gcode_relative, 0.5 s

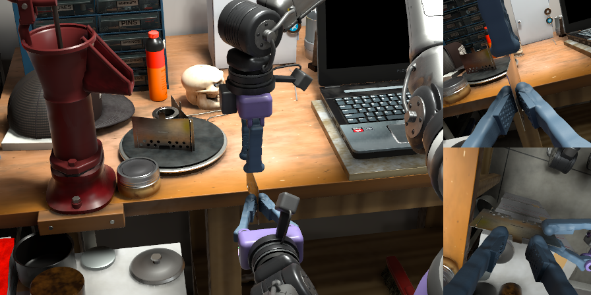R 299 -382 119, 0 0 -100, -1 100 0, 22. L 299 -335 63, 0 -100 0, -100 0 0, 0. Camera 450 561 701, -10 -86 -51, -99 13 -3

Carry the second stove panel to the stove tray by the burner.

T1 G91 G1 X0.1 Y-0.2 Z-7.0 A0.0 B0.0 C0.0 S0.0
T2 G91 G1 X0.0 Y0.0 Z0.0 A0.0 B0.0 C0.0 S0.2
